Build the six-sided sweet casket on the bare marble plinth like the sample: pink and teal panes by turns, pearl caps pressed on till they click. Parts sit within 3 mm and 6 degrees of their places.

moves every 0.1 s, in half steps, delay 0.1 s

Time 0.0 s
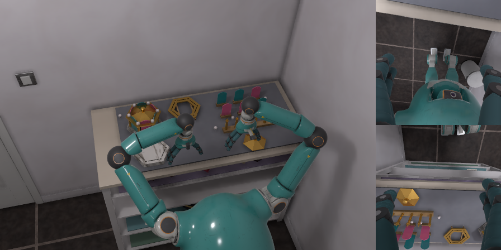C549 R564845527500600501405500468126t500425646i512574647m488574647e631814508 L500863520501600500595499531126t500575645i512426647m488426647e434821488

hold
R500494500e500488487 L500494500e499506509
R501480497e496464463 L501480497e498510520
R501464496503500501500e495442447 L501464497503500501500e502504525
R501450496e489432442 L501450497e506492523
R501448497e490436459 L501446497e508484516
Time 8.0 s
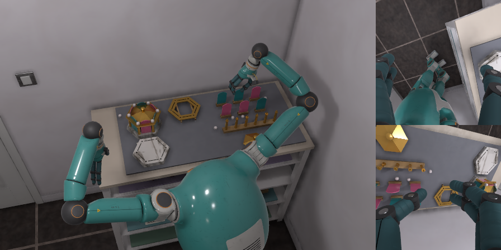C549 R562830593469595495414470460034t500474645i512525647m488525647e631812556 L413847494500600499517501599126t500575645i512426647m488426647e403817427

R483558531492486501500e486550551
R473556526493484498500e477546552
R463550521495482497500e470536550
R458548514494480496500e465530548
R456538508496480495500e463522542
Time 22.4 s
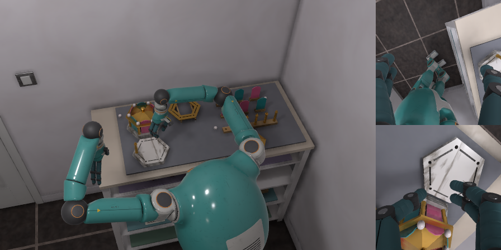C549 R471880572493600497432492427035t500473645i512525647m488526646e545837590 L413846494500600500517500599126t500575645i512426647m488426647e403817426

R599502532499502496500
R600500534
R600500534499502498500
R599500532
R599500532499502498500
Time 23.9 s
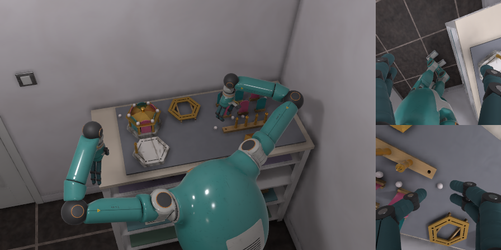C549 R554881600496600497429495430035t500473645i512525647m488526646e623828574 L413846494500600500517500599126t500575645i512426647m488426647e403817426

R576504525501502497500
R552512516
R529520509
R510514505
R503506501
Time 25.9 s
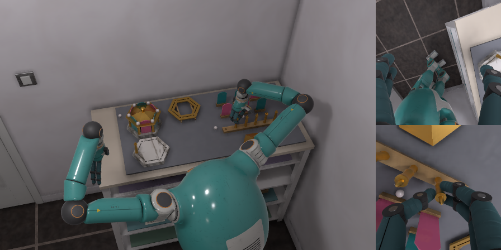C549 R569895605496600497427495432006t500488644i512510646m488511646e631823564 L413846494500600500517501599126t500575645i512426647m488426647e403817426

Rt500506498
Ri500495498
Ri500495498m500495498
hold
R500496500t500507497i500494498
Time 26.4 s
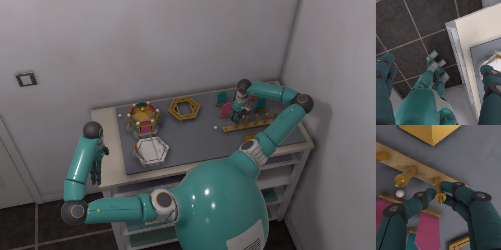C549 R569895605496600497427495432005t500488645i512510646m488510646e631823564 L413846494500600500517501599126t500575645i512426647m488426647e403817426

R499478498
R497462499
R490462497500498500500
R480472492
R460484482500496500500
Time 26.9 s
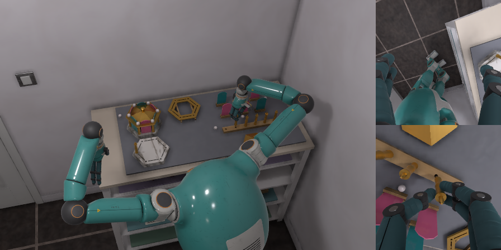C549 R568888604496600497428495431005t500488644i512510646m488510646e632823564 L413846494500600500517501599126t500575645i512426647m488426647e403817426

R439492470500494500500
R421498461499494498500
R409498457500492500500e450528557
R405498456498492501500e440528560
R407498455498492501500
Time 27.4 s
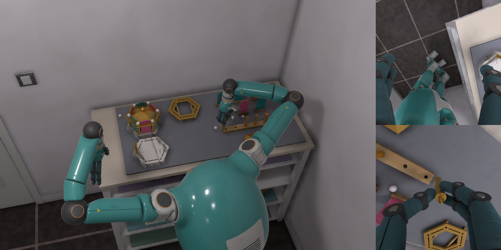C549 R548886595497600497432496427005t500488644i512510646m488510646e624829574 L413846494500600499517501599126t500575645i512426647m488426647e403817427

R409500455500492500500
R407500455500492500500
R407498455498492501500
R407498455498492501500
R407498455501492502500
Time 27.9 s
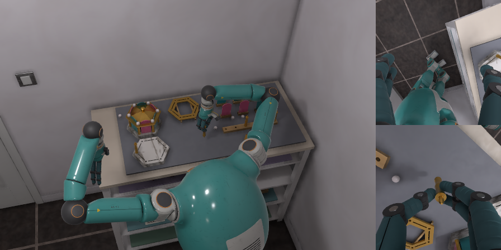C549 R523886582498600496438496422005t500488644i512510646m488510646e601837589 L413846494500600499517501599126t500575645i512426647m488426647e403817426

R407498455501492502500e396508523
R407500455500492500500e393504515
R407500455500492500500
R407498455499492503500
R409498455499492503500
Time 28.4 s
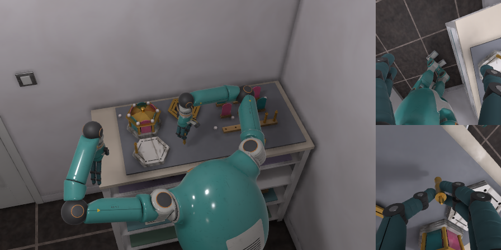C549 R497885570498600496444496417005t500488644i512510646m488510646e571840595 L413846494500600499517501599126t500575645i512426647m488426647e403817426

R409498457500494500500
R407498457500492500500
R407498455501492502500
R407498455501492502500
R407498457501492502500
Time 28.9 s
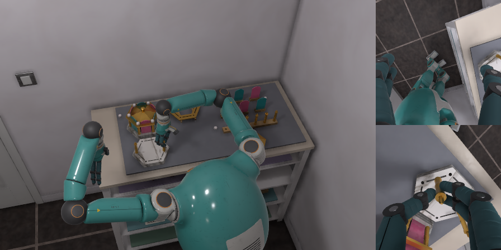C549 R471885557498600496450496414005t500488644i512510646m488510646e543840589 L413846494500600499517501599126t500575645i512426647m488426647e403817426

R412498458501492502500
R427498466501494502500
R447500474501496502500
R472500486
hold
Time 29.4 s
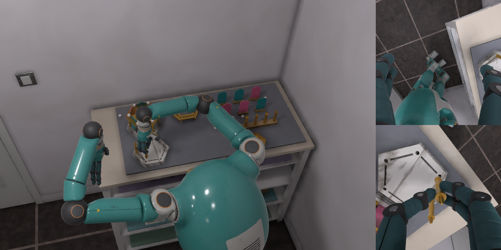C549 R452885548498600496455496411005t500488644i512510646m488510646e523839578 L413846494500600499517501599126t500575645i512426647m488426647e403817426

hold
R500500500
hold
R499510498
R500520500498500501500
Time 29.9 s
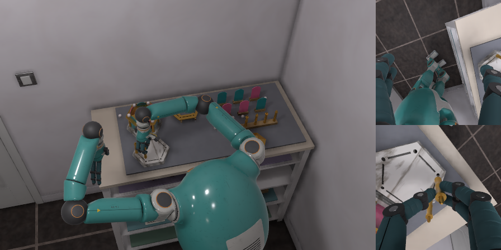C549 R452885548497600496455496411005t500488644i512510646m488510646e522839577 L413846494500600500517501599126t500575645i512426647m488426647e403817426

R500524500
R500526500
R500528500
R500530500
R500520500
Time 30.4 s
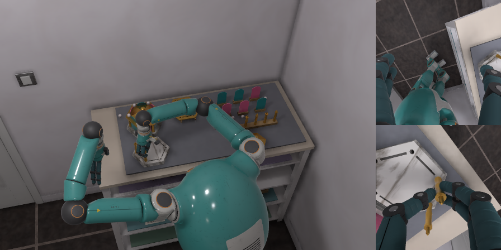C549 R452892547497600495455495411005t500488644i512510646m488510646e522843578 L413846494500600500517501599126t500575645i512426647m488426647e403817426

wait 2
R500502500t500505498i500496498m500496499
R500504500t500502500i500499500m500499500
Rt500499500i500501500m500501500
Rt500498500i500502500m500502500
Rt500497500i500503500m500504500
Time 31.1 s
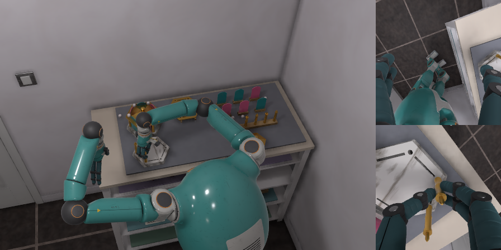C549 R452894547497600495455495411007t500487645i512511646m488511646e522844578 L413846494500600500517501599126t500575645i512426647m488426647e403817426

Rt500496500i500504500m500504500
Rt500491500i500511500m500509500
Ri500509500
hold
R500494500t500496501i500504501m500505501
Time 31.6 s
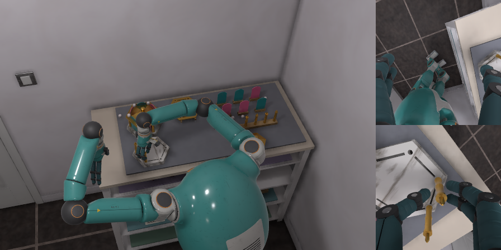C549 R452894547497600495455495411025t500478645i512521646m488520646e522844578 L413846494500600500517501599126t500575645i512426647m488426647e403817426

R500470500t500496501i500504501m500505501
R503446501i500504500
R513442506
R526452514
R548468522500502500500t500499500
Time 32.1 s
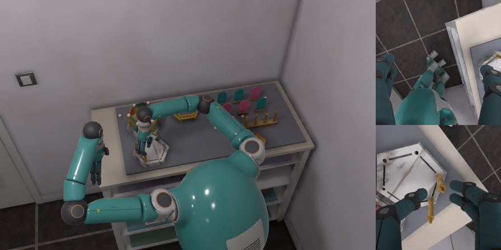C549 R453883548497600496455495411034t500474646i512525647m488525647e523839578 L413846494500600500517500599126t500575645i512426647m488426647e403817426

R568482532500506500500
R585494539499508498500
R595500544499508498500
R599500544500506500500
R599500544499506498500
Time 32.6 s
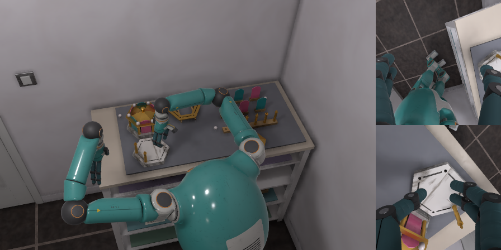C549 R475880558497600496450495414035t500473646i512526647m488525647e541838588 L413846494500600500517500599126t500575645i512426647m488426647e403817426

R599502544499508498500
R598502545499508498500
R598500545499508498500
R598500547499508498500
R599502544499506498500
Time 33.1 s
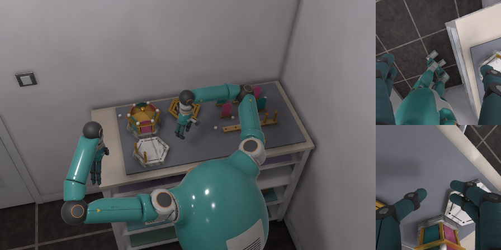C549 R502880571496600496444495418035t500473646i512526647m488525647e571838595 L413846494500600500517500599126t500575645i512426647m488426647e403817426

R599502544500506500500
R598500545500508500500
R598500547501508497500
R598500545501508497500
R598500545500508500500
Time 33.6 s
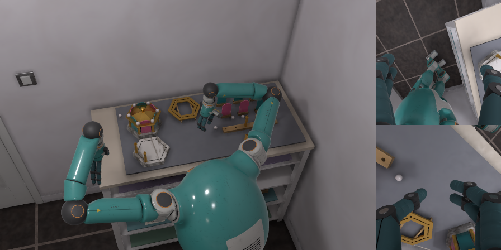C549 R529881584497600496438495422035t500473646i512526647m488525647e602836589 L413846494500600500517500599126t500575645i512426647m488426647e403817426

R598502547500508500500
R598502547499506498500
R598500545499506498500
R598500545502508499500
R600500546502508499500
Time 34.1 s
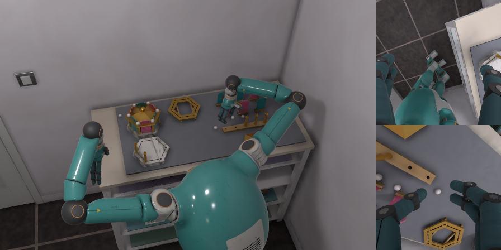C549 R556881596496600496433494426035t500473646i512526647m488525647e626827572 L413846494500600500517500599126t500575645i512426647m488426647e403817426

R598500545502508499500
R590502541502506499500
R575504536499506498500e517486469
R553512524499504498500e509498484
R529520516
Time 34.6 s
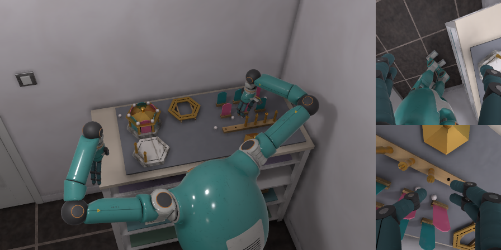C549 R580882607496600496428495431035t500473646i512526647m488525647e635818557 L413846494500600500517500599126t500575645i512426647m488426647e403817426

R513516506
hold
hold
hold
R499524496500502500500t500509500i500492500m500491500
R498546494t500512500i500488500m500487500
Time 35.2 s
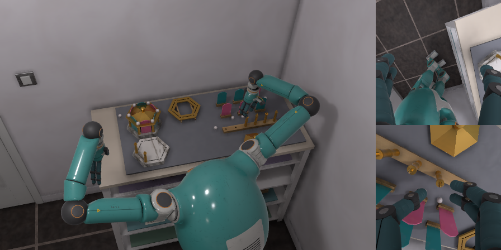C549 R582884609497600497428495431035t500473646i512526647m488525647e635818556 L413846494500600500517500599126t500575645i512426647m488426647e403817426

R500548494502502499500t500512500i500488500m500487500
R499540496t500506500i500495500m500494500
R499524498t500505500i500495500m500496500
R500512500t500503499i500498499m500497499
R500504500t500506498i500495499m500494498
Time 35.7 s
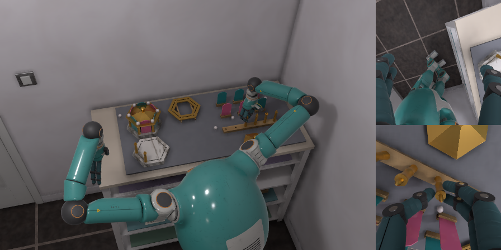C549 R582895608497600497427496431010t500486646i512514647m488512647e635819557 L413846494500600500517501599126t500575645i512426647m488426647e403817426

R500502500t500509496i500493497m500492497
hold
Ri500493498
Rm500496499
hold
hold
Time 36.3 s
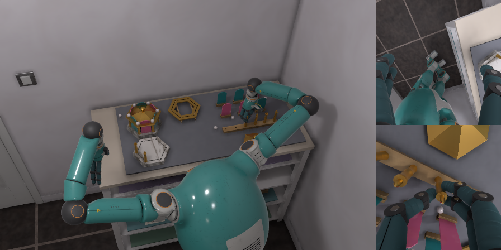C549 R582895608497600498427496431004t500489645i512512646m488508646e635819557 L413846494500600500517501599126t500575645i512426647m488426647e403817427

R500478500
R497458499
R489458498t500505498m500498499
R473472496i500494498
R446486491500502500500i500495498
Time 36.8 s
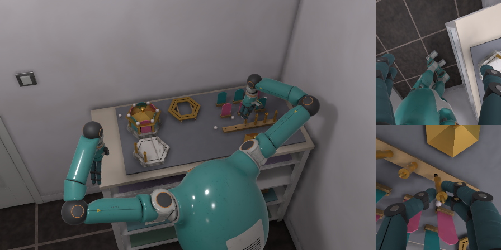C549 R580888607497600498427496432004t500489645i512512647m488508646e635818556 L413846494500600500517500599126t500575645i512426647m488426647e403817427

R421494485t500504498m500498499
R404498480498504501500
R396498478498504501500t500505498
R392498480500504500500t500506498i500493498m500497499
R391500478500504500500t500507497i500493497e433542571
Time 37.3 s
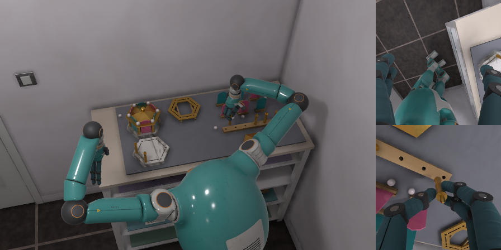C549 R557886602497600497425496434004t500489645i512512646m488508646e628827570 L413846494500600499517501599126t500575645i512426647m488426647e403817427

R391500478498504501500
R391498478500504500500
R394500479500504500500
R394500479501504502500
R394498479501504502500
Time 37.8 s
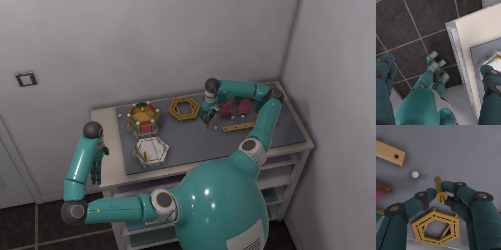C549 R527886596497600497423496437004t500489645i512512646m488508646e605838588 L413846494500600499517501599126t500575645i512426647m488426647e403817427

R394498479500504500500
R391500478498504501500
R392500480501504502500
R392498480501504502500e394498504
R394498479500504500500
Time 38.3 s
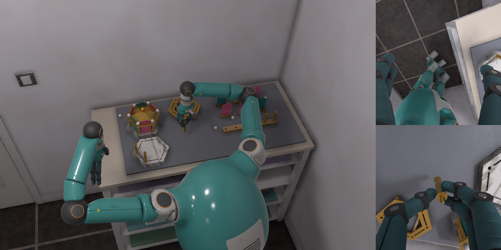C549 R497886590497600498420496440004t500489645i512512646m488508646e575842595 L413846494500600499517501599126t500575645i512426647m488426647e403817427

R394498479501504502500
R392498480501504502500
R392498480501504502500
R394500479501504502500
R394500479501504502500
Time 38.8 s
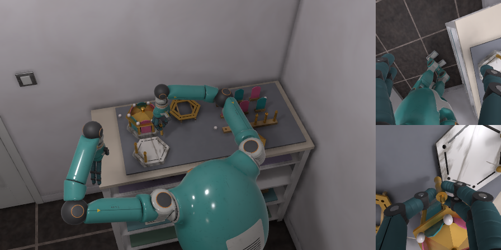C549 R467885584497600497418496443004t500489645i512512646m488508646e546841591 L413846494500600499517501599126t500575645i512426647m488426647e403817427

R396498480501504502500
R414498483
R437500488503502501500
R466500494
R489498499
